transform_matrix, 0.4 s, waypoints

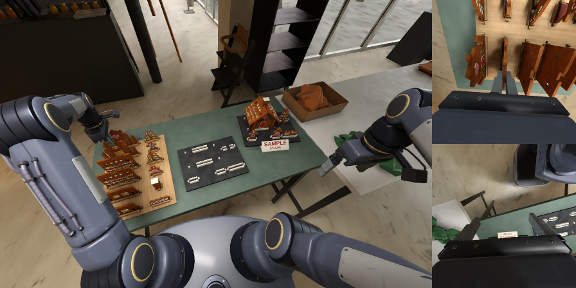R 215 -393 1119, 0 0 -100, 0 100 0, 110. L 536 411 947, 0 0 -100, -98 -20 0, 7. Base. Camera 45 -8 1537, 59 -7 -81, -12 -99 0
right matrix: -1.000 0.000 -0.002 0.215 0.000 1.000 0.001 -0.393 0.002 0.001 -1.000 1.119; gripper: 0.110
left matrix: 0.204 -0.979 -0.003 0.536 -0.979 -0.204 -0.001 0.411 0.000 0.003 -1.000 0.947; gripper: 0.007
base: 0.000 0.000 0.000

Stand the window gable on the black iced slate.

right matrix: -1.000 0.000 -0.002 0.215 0.000 1.000 0.002 -0.393 0.002 0.002 -1.000 1.119
left matrix: 0.204 -0.979 -0.002 0.537 -0.979 -0.204 0.000 0.400 0.000 0.002 -1.000 1.032; gripper: 0.000
